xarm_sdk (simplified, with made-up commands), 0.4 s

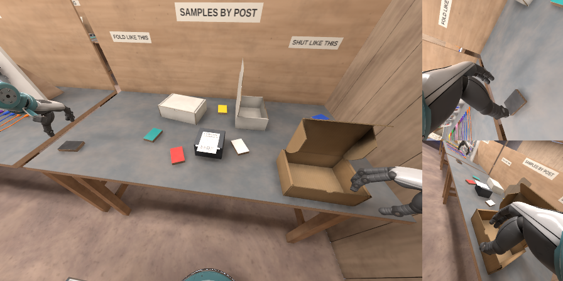R 388 -360 925, 0 25 -97, 71 68 18, 52, tips 15 13 124, 21 80 125, 4 80 125. L 535 661 920, -4 33 -94, -100 -10 0, 78, tips 15 0 124, 21 -94 125, 4 -94 125. Base. Head 8 45. Camera 187 13 1273, 70 10 -71, 14 -99 0
right.set_servo_cartesian([388.0, -360.1, 925.0, 169.5, -10.3, 135.3])
right.set_gripper_position(460)
right.move_thumb(15.0, 13.2, 124.1)
right.move_index(21.0, 80.0, 125.2)
right.move_middle(3.9, 80.3, 125.1)
left.set_servo_cartesian([534.6, 661.2, 920.5, 179.8, 19.6, -84.5])
left.set_gripper_position(695)
left.move_thumb(14.8, -0.3, 124.4)
left.move_index(21.1, -93.8, 125.4)
left.move_middle(4.3, -93.8, 125.0)
base.move(0.0, 0.0, 0.0)
head.move(8.1, 45.0)

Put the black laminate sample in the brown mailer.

right.set_servo_cartesian([388.0, -361.3, 924.4, 169.4, -10.3, 135.3])
right.set_gripper_position(462)
right.move_thumb(14.9, 13.4, 124.1)
right.move_index(21.0, 80.3, 125.2)
right.move_middle(3.9, 80.0, 125.1)
left.set_servo_cartesian([534.5, 659.8, 921.8, 179.8, 19.7, -84.6])
left.set_gripper_position(697)
left.move_thumb(14.9, -0.2, 124.4)
left.move_index(21.1, -94.0, 125.4)
left.move_middle(4.3, -94.0, 125.0)
base.move(10.1, 54.3, -0.1)
